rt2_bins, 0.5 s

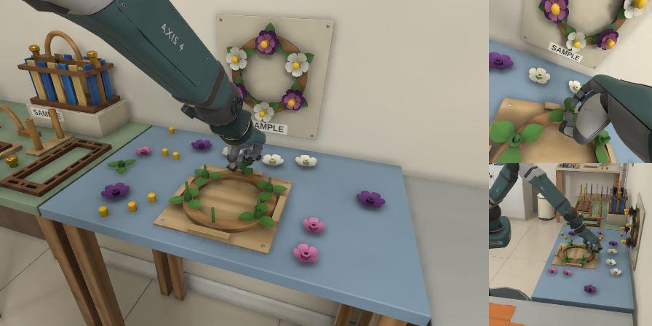R 584 -303 35, 14 13 -98, 69 -73 1, 4, tips 18 33 106, 18 60 108, 6 44 67. Base. Camera -1 -280 407, 85 -4 -52, -4 -100 2

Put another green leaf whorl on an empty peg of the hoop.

0 128 127 117 112 145 158 253 128 128 128 128 128 128 128 128 128 128 128 128
